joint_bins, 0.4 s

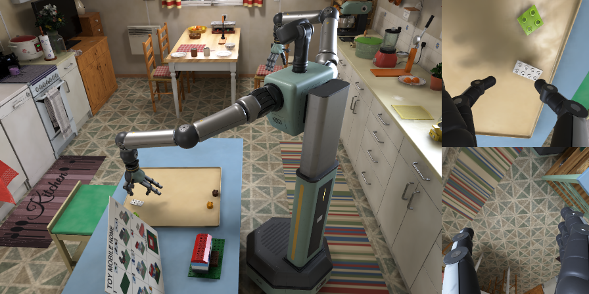R joints -29 138 29 95 -75 40 35, 528 -389 395, 0 0 -100, 0 100 0, 126, tips 0 -75 145, 23 74 147, 0 74 147, -23 74 147. L joints 39 77 -40 48 -83 -6 -75, 379 746 86, 0 -2 -100, 64 77 -2, 59, tips 0 39 145, 23 -103 129, 0 -38 147, -23 -103 129. Torso joints 785. Base. Camera -768 1164 1112, 64 -52 -56, -65 -76 -3

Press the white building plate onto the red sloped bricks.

129 128 128 129 128 128 128 255 128 128 128 128 128 128 128 128 128 128 128 128 180 102 94 66 129 115 89 120 128 128 128 128 128 128 128 128 128 128 128 128 128 128 128 128
